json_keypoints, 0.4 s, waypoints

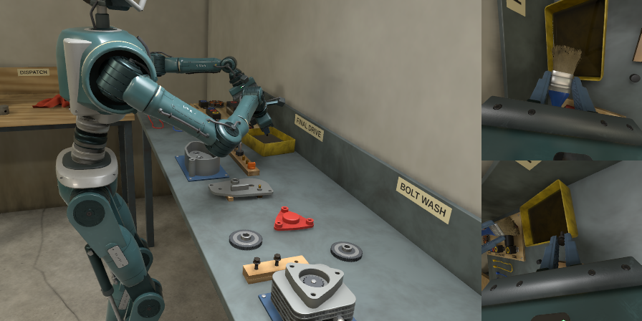R 590 80 123, 47 48 -74, 14 -87 -48, 12. L 627 286 146, 49 -26 -83, -84 13 -53, 38. Base. Camera -41 -1336 606, 33 87 -37, 94 -34 5
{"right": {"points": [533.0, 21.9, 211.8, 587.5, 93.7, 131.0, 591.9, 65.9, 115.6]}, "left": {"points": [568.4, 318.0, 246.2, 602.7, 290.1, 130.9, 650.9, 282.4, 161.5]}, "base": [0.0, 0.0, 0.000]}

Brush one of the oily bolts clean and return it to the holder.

{"right": {"points": [555.6, 110.3, 208.9, 614.8, 181.1, 131.5, 618.7, 164.2, 121.6]}, "left": {"points": [561.4, 328.8, 250.5, 601.4, 296.9, 139.4, 640.9, 291.3, 165.5]}}
